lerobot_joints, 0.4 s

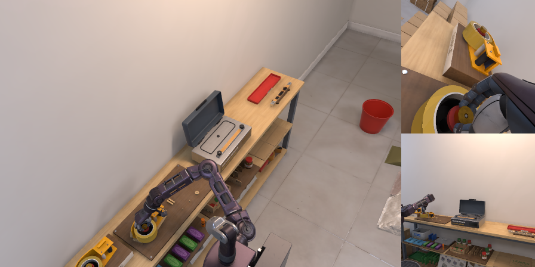R joints 116 30 -120 100 115 -35 -7, 507 1 862, 0 0 -100, 43 90 0, 20, tips 12 21 104, 20 52 105, 5 54 105, -8 34 49, -18 34 44. Torso joints 491. Base. Camera -246 536 2390, 41 -56 -72, -82 -56 -3
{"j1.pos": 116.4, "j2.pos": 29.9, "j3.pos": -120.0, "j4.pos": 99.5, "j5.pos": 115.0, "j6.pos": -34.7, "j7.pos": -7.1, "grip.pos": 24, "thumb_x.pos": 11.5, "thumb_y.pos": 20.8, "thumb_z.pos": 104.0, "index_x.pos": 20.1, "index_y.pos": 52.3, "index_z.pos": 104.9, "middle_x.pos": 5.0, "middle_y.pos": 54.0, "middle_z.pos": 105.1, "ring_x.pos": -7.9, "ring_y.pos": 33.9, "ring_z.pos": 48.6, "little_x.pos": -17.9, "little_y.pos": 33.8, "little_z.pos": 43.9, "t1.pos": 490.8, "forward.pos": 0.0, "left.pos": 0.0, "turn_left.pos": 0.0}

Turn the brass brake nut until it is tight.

{"j1.pos": 132.3, "j2.pos": 18.1, "j3.pos": -138.7, "j4.pos": 110.2, "j5.pos": 81.0, "j6.pos": -25.8, "j7.pos": 66.1, "grip.pos": 6, "thumb_x.pos": 13.6, "thumb_y.pos": 34.6, "thumb_z.pos": 100.0, "index_x.pos": 19.2, "index_y.pos": 46.6, "index_z.pos": 102.7, "middle_x.pos": 4.7, "middle_y.pos": 45.0, "middle_z.pos": 101.2, "ring_x.pos": -8.9, "ring_y.pos": 35.6, "ring_z.pos": 46.9, "little_x.pos": -17.8, "little_y.pos": 34.9, "little_z.pos": 42.5, "t1.pos": 490.2, "forward.pos": 0.0, "left.pos": -0.1, "turn_left.pos": 0.0}
